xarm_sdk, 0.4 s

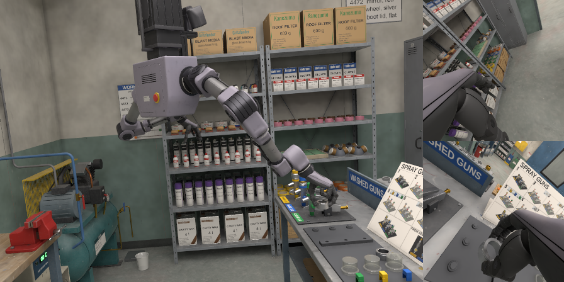R 264 -628 135, 0 0 -100, 72 -70 0, 38, tips 15 20 124, 23 73 125, 5 72 125, -12 42 56, -28 39 51. L 401 362 323, 0 0 -100, -100 0 0, 96, tips 15 12 123, 26 -105 124, 5 -106 125, -16 -106 122, -40 -102 103. Base. Camera -892 -1358 583, 64 76 -13, 76 -65 -8
right.set_servo_cartesian([263.6, -627.9, 135.3, -179.7, 0.1, 45.8])
right.set_gripper_position(333)
right.move_thumb(14.6, 19.9, 124.2)
right.move_index(22.8, 72.6, 125.4)
right.move_middle(5.0, 72.4, 125.1)
right.move_ring(-11.7, 42.1, 56.2)
right.move_little(-27.5, 39.3, 51.3)
left.set_servo_cartesian([400.8, 362.3, 323.0, -180.0, 0.1, -90.0])
left.set_gripper_position(850)
left.move_thumb(15.0, 12.0, 123.1)
left.move_index(25.9, -105.4, 124.4)
left.move_middle(5.0, -106.2, 125.3)
left.move_ring(-16.1, -106.3, 121.7)
left.move_little(-39.7, -102.0, 103.2)
base.move(0.0, 0.0, 0.0)

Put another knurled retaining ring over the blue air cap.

right.set_servo_cartesian([330.1, -557.8, 174.4, -179.9, -0.2, 63.8])
right.set_gripper_position(205)
right.move_thumb(17.6, 47.7, 116.3)
right.move_index(21.8, 57.6, 122.1)
right.move_middle(5.0, 57.8, 120.1)
right.move_ring(-11.5, 41.7, 56.3)
right.move_little(-27.2, 38.9, 52.0)
left.set_servo_cartesian([400.7, 361.9, 323.0, -180.0, 0.0, -90.0])
base.move(-0.1, -0.1, 0.0)
